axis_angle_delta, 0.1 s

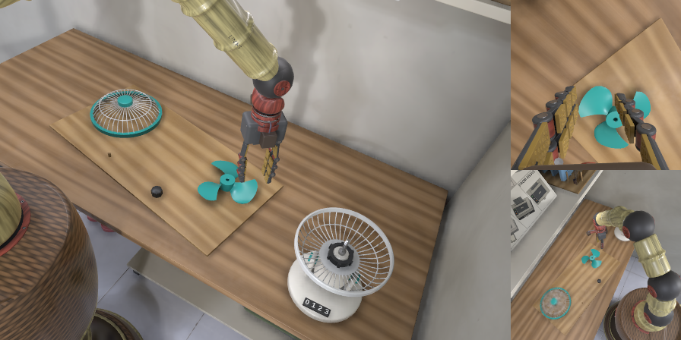R 412 -437 148, -1 0 -100, -53 85 1, 51. Camera -257 -541 866, 68 11 -72, 28 -95 12

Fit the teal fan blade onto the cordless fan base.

position: 2.5 4.0 -3.1; rotation: 0.08 -0.07 0.99 5.0
